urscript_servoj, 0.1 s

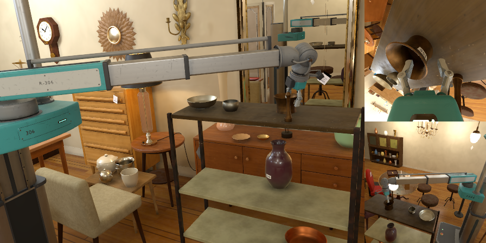R joints -37 248 297 21 -95 -12, 819 656 53, -28 23 -93, 71 -60 -37, 50. Torso joints 865. Camera 1148 -630 385, -53 80 -29, 85 53 -9
servoj([-0.6375, 0.248, 0.297, 0.3659, -1.6576, -0.2180])
rq_move(74)
set_torso([0.865])

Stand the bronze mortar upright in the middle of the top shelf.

servoj([-0.6363, 0.248, 0.297, 0.3722, -1.6593, -0.2188])
set_torso([0.861])
